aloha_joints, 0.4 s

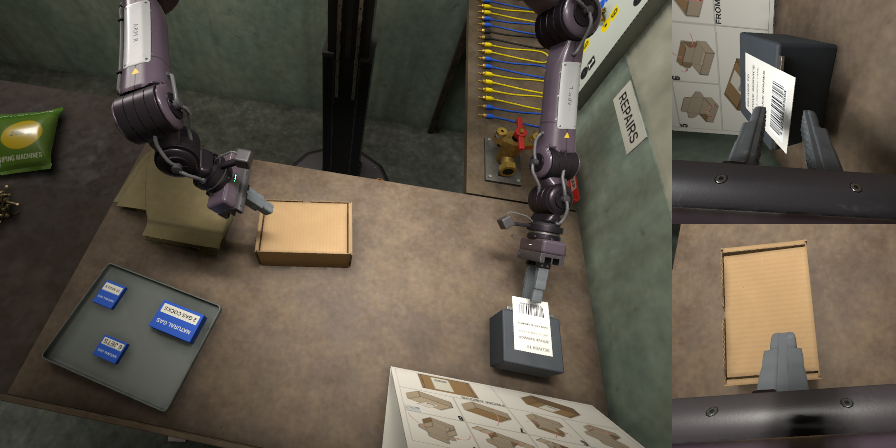R joints 75 19 -80 46 -74 20 16, 601 -54 199, -10 57 -82, 99 17 0, 0. L joints 27 58 -57 57 5 7 -16, 628 529 85, 87 1 -50, -50 0 -87, 31. Torso joints 891. Base. Camera 968 143 857, -48 -7 -87, -19 98 3
[0.464, 1.021, -1.002, 0.997, 0.088, 0.115, -0.274, 0.28, 1.308, 0.333, -1.396, 0.806, -1.294, 0.354, 0.276, 0.00, 0.891, 0.000, 0.000, 0.000]

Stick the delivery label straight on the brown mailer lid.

[0.531, 0.964, -1.008, 0.906, 0.042, 0.145, -0.300, 0.00, 1.307, 0.337, -1.393, 0.815, -1.294, 0.350, 0.280, 0.00, 0.891, 0.000, 0.000, 0.000]
